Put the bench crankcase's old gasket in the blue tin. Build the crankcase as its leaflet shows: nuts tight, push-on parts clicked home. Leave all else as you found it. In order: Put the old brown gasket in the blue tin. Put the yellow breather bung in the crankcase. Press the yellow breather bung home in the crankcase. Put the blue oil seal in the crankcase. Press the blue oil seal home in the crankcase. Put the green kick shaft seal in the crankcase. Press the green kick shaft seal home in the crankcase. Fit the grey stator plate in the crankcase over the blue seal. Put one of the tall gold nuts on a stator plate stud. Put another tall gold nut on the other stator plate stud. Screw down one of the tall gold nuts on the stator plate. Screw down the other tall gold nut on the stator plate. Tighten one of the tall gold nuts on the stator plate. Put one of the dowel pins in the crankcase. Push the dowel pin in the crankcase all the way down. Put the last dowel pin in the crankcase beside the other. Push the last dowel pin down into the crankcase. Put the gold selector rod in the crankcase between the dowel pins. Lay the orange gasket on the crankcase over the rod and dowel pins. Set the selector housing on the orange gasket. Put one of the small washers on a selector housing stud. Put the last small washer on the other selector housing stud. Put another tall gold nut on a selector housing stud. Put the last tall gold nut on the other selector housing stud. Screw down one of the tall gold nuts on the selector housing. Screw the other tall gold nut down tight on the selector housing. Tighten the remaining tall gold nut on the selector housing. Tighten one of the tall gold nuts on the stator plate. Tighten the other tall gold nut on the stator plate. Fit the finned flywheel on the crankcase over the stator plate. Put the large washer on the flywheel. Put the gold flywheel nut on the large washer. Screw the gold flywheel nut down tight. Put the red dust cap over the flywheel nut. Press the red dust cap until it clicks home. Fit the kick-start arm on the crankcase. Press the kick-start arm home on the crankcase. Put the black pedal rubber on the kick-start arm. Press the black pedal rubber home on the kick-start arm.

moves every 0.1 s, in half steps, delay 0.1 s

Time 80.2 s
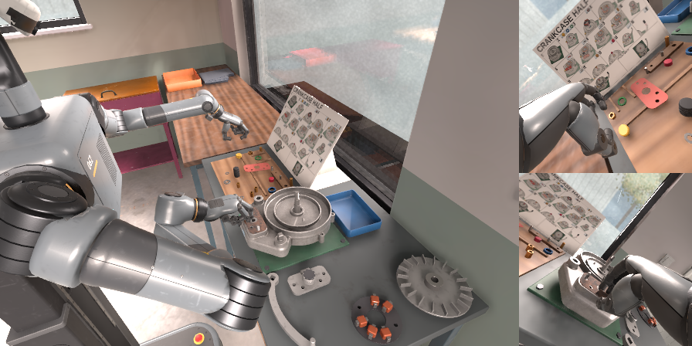C535 R477651401541590515585456530010t517533624i525560625m506560625r487540567e486604312 L464651525499600499403499477022t517480608i526427609m506456575r487460567e363600477

Rt500505500i499494500m500495500
Rt500505500i499494500m500495500
Rt500505500i500496500m500499500
Ri500498499m500499499
Rt500504498i500495498m500497498r500500499
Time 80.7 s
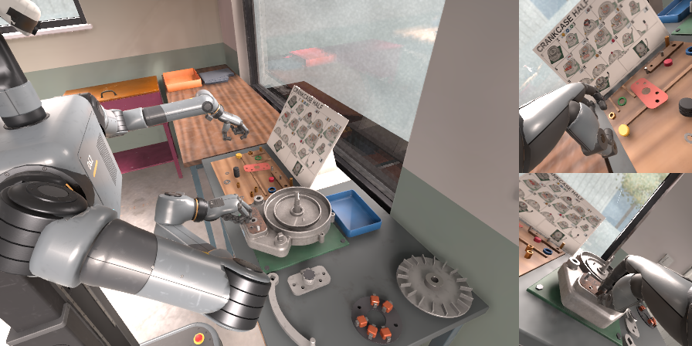C535 R477650401541590515585456530000t517540624i524555626m506556625r487540567e486604312 L464651525499600499403499477022t517480608i526427609m506456575r487460567e363600477

Rt501509496i499492497m500493497r500500497
Rt502514494i499490496m500491496
Rt502513495r500500497
Rr500500497
Rr500500497
Rr500500497
R497496499r500500497
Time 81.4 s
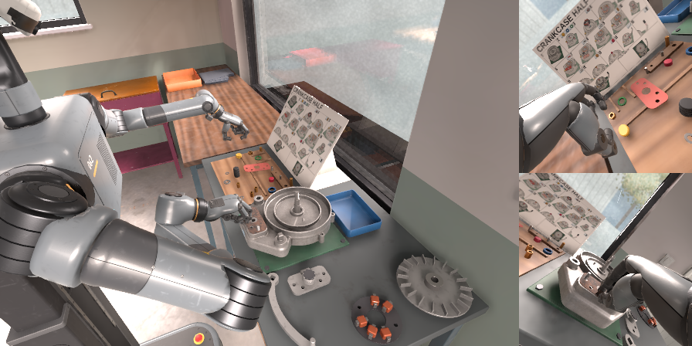C535 R477651401541590515585456530000t517541623i524554625m506554624r487540561e486604312 L464651525499600499403499477022t517480608i526427609m506456575r487460567e363600477

R497494499
R499492498497500499500r500501497
R500490500
hold
Rr500501499
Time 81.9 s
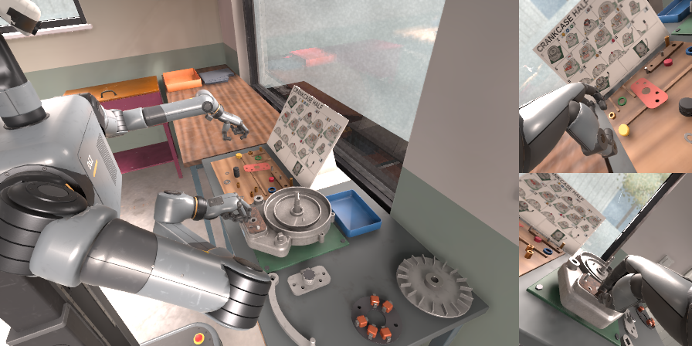C535 R477649401541590514585456531000t517541623i524553625m506554624r487541557e486604313 L464651525499600499403499477022t517480608i526427609m506456575r487460567e363600477

hold
hold
R501494497
R501490497502500499500
R500488496
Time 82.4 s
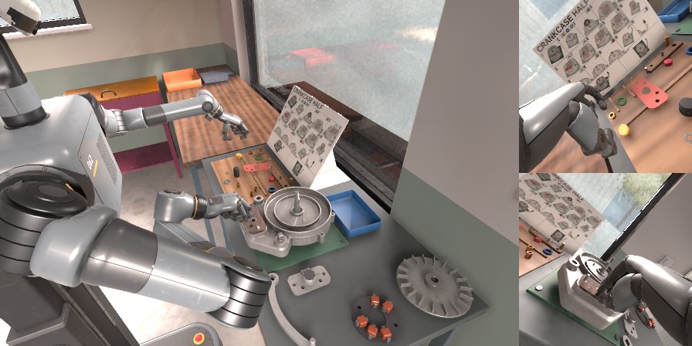C535 R477648401541590514584456531000t517541623i524553625m506554624r487542557e486604313 L464651525499600499403499477022t517480608i526427609m506456575r487460567e363600477

R498490497 L499498498
R498492497
hold
hold
R497496495t502516494i499489496m500491496r500501500e504494502
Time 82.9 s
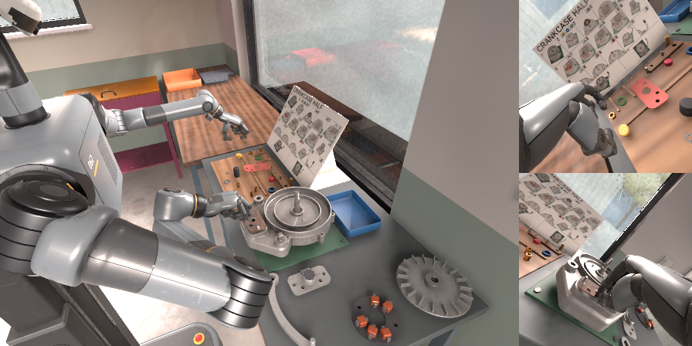C535 R477647401541590514584456531000t517541623i524554625m506554625r487542557e486603312 L464651525499600499403499477022t517480608i526427609m506456575r487460567e363600477

R494496494t502519492i499487495m500489495
R491494494t502520491m500489494
R491494494i499486494
Rm500488493
R494494494
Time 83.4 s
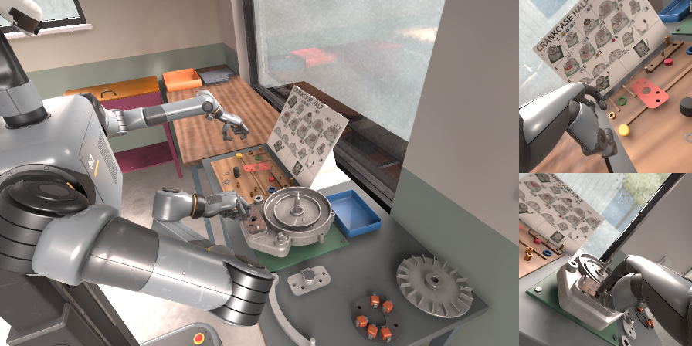C535 R476647401541590514584456531000t517542622i524554625m506555625r486543557e487603313 L464651526499600499403499477022t517480608i526427609m506456575r487460567e363600477

hold
hold
R495494496
R495494496503500501500
R496494498506500501500
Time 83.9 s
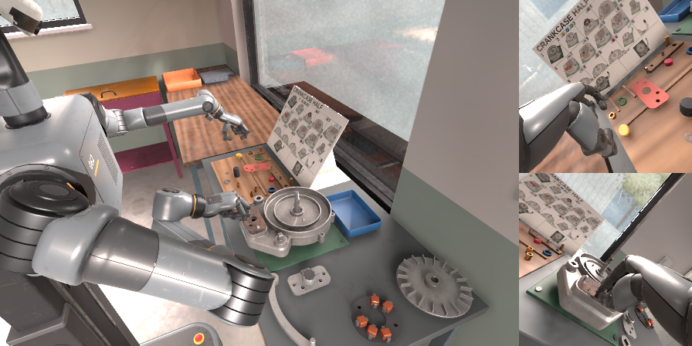C535 R476648401541590514585456531000t517542622i524554625m506555625r486543557e486603313 L464651525499600499403499477022t517480608i526427609m506456575r487460567e363600477

hold
R496494498504500500500
R496494500504500500500
R496494500506500501500
R496494500
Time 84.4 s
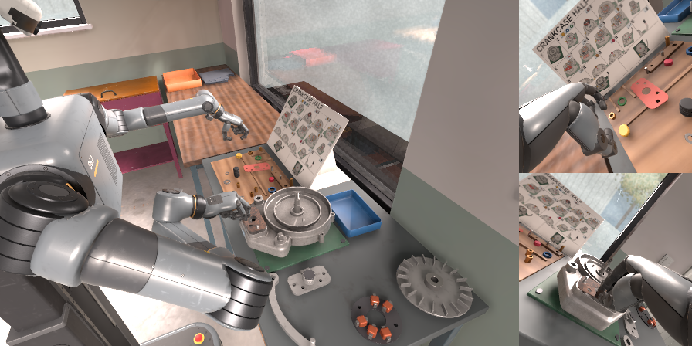C535 R476647402540590517585456529000t516542622i524554625m506554625r486543557e486603312 L464651525499600499403499477022t517480608i526427609m506456575r487460567e363600477

R497494502504500500500
R497494502504500500500
R495494503506500501500t503518492
R496496505
R496496505506500501500
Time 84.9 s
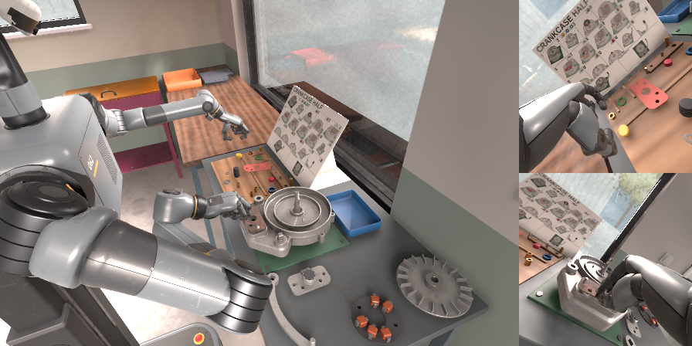C535 R476647402539590520586456527000t516542622i524554625m506554625r486543557e486603311 L464651525499600500403499477022t517480608i526427609m506456575r487460567e363600477

R494496506
R494496506503498501500
R494496506503498501500
hold
R494496506503500501500
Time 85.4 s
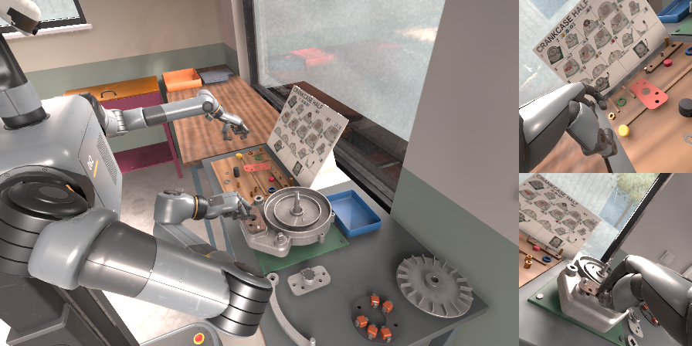C535 R477647402538590522586456526000t516541622i524554625m506554625r486543557e486603310 L464651525499600500403499477022t517480608i526427609m506456575r487460567e363600477

hold
hold
hold
R491496505503498501500
R491494505506498501500
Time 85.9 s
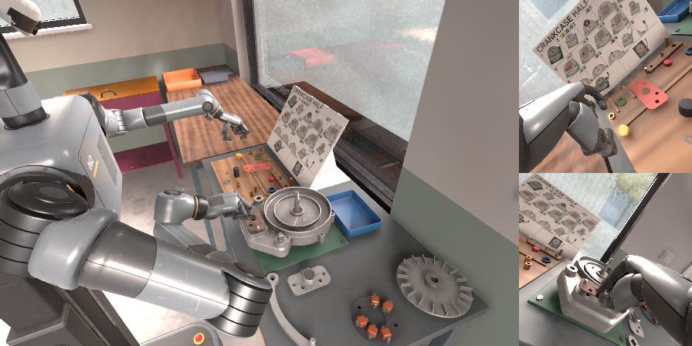C535 R477647402538589523586456526000t516542622i524554625m506554625r486543557e486604310 L464651525499600500403499477022t517480608i526427609m506456575r487460567e363600477

hold
R493492507506500501500
hold
R490492506506498501500t505518492i499486494
R490492506506498501500
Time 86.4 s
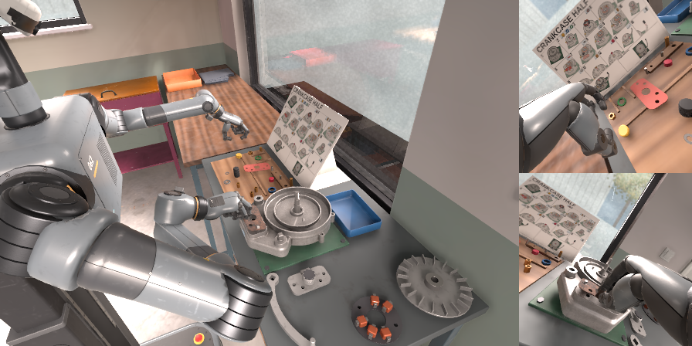C535 R477647402537589526587457524000t516542622i524554625m506554625r486543557e486604309 L464651525499600500403499477022t517480608i526427609m506456575r487460567e363600477

R490490506506498501500
hold
R489490509506498501500
hold
R489490509506498501500
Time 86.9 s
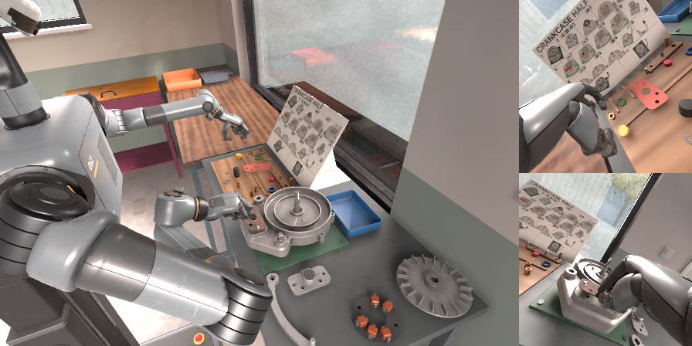C535 R477646402536589529588457522000t517541622i524554625m506554625r486543557e486604307 L464651525499600500403499477022t517480608i526427609m506456575r487460567e363600477

R486490508506498501500e503496505
R486490508506498501500
R487488510506498501500
R487488510506498501500
R486488511506498501500
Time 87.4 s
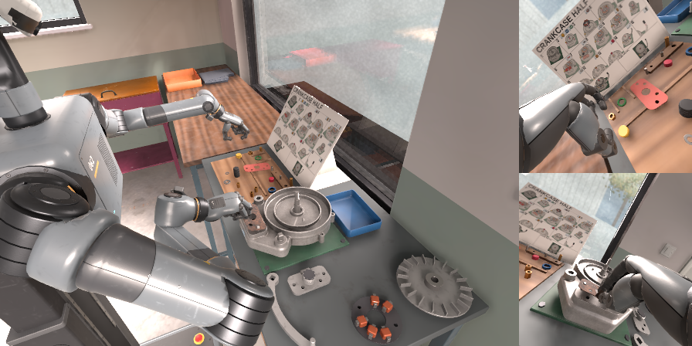C535 R477646402535588532588458521000t516541622i524554625m506554625r486543557e486603306 L464651525499600500403499477022t517480608i526427609m506456575r487460567e363600477

R486488511506498501500
hold
R486488511504498500500
hold
hold
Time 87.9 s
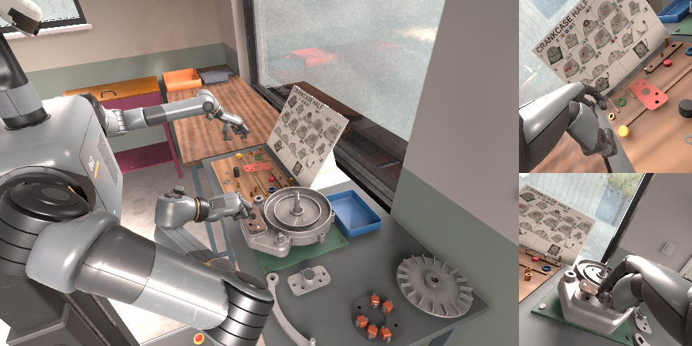C535 R477645402534588534589458519000t516541622i524554625m506554625r486543557e486603306 L465651525499600500403499477022t517480608i526427609m506456575r487460567e363600477

R485488509504498500500
R486486508506498501500
R486486508506496501500
R486486508507496500500
R487486506
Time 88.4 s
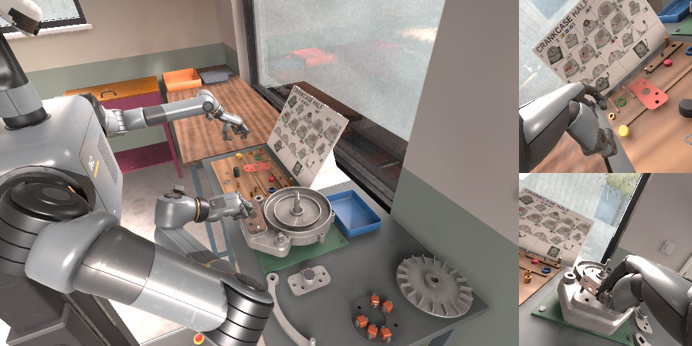C535 R477645402533587536589458518000t516542622i524554625m506554624r486543557e486603304 L464651525499600500403499477022t517480608i526427609m506456575r487460567e363600477

R489486505503498501500
R490488504500498500500
R492492502499498498500
R494494499496498498500
R498496497496500498500
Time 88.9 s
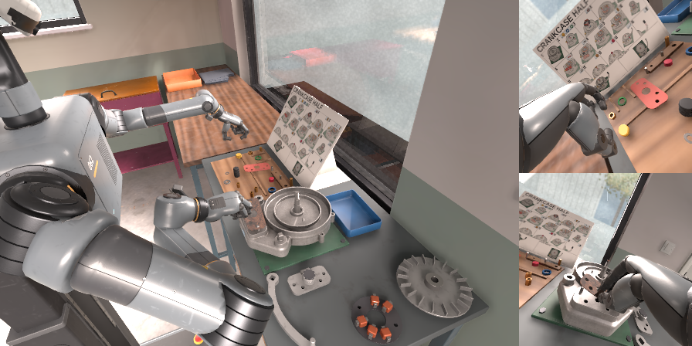C535 R477643401533587537589458519000t517541622i524554625m506553624r486543557e486602303 L464651525499600500403499477022t517480608i526427609m506456575r487460567e363600477

R500498496496500498500
R500500493494500499500 L500500500
R502500492494500499500 L502500499
R503500493
hold
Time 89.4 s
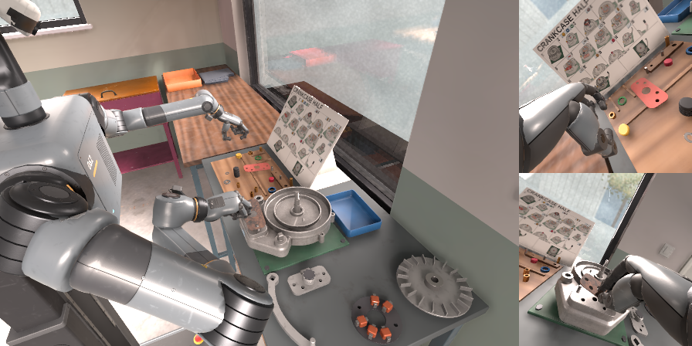C535 R477643400535588533588457521000t517541623i524553625m506553624r486543557e487601303 L464651525499600499403499477022t517480608i526427609m506456575r487460567e363600477

hold
hold
R500498500497500499500 L498498501
R501498502496500498500
R499496503496500498500
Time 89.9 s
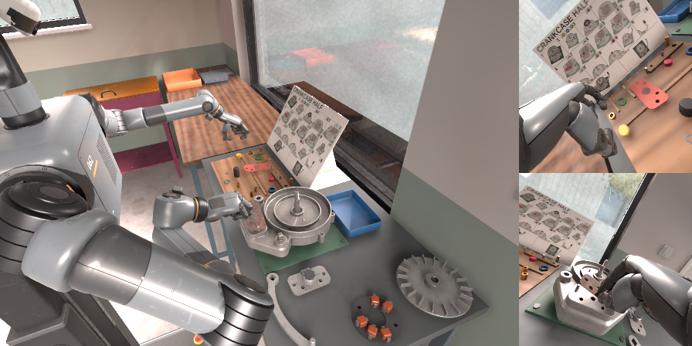C535 R478643399536588532588457522000t517541623i524553625m506553624r486543557e487601303 L464651525499600499403499477022t517480608i526427609m506456575r487460567e363600477

R498496501497500499500
R498496501497500499500
R498496501496500498500e505494509
R500496500496500498500
R500498500496500500500
